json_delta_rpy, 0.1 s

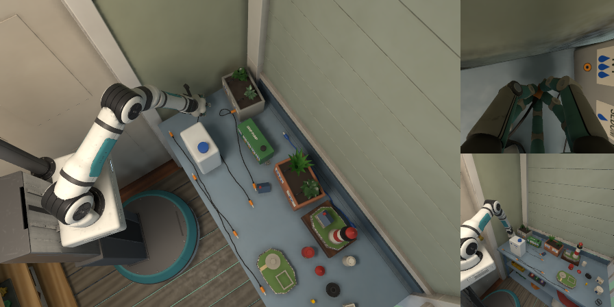R 574 421 68, 31 32 -90, 64 -77 -5, 9, tips 0 -13 146, 20 -6 145, 8 10 146, -7 10 145, -11 -5 145. Base. Camera 530 -332 1474, 7 32 -95, 95 -32 -4

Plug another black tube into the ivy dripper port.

{"arm": {"position": {"x": 9.9, "y": -5.9, "z": 6.0}, "grip": 0.00}}
